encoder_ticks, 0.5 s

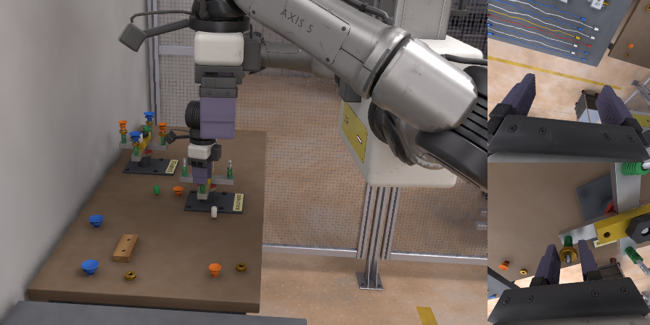R joints 84 53 -108 120 -105 72 86, 421 -237 983, 0 0 -100, -28 -96 0, 31. L joints 153 72 -122 106 116 -113 34, 380 440 1387, 0 0 -100, 0 -100 0, 94. Torso joints 442. Base. Camera 379 1058 1592, -5 -92 -40, -100 4 4
3000,2649,820,3410,850,2871,3031,31,3790,2862,662,3250,3366,765,2435,94,442,0,0,2048

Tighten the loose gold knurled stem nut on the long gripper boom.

3054,2639,752,3411,865,2830,2267,31,3791,2860,662,3248,3366,765,2434,94,441,0,0,2048
